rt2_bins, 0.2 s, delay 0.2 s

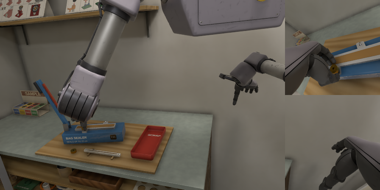R 304 -285 172, 33 -8 -94, 55 -79 26, 96, tips 15 -12 123, 26 105 124, 5 106 125, -16 106 122, -40 102 103. L 397 472 104, 0 1 -100, -99 -15 0, 32, tips 15 -24 124, 23 -70 125, 5 -70 125, -11 -40 65, -27 -38 59. Base. Camera -562 318 570, 93 -14 -34, -18 -98 -9

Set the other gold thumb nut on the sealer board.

0 128 128 128 128 128 128 0 128 128 128 128 128 128 128 128 128 128 128 128 128 128 128 128 129 128 129 128 56 171 128 128 128 128 128 128 128 128 128 128 128 128 128 128 128 128 128 128
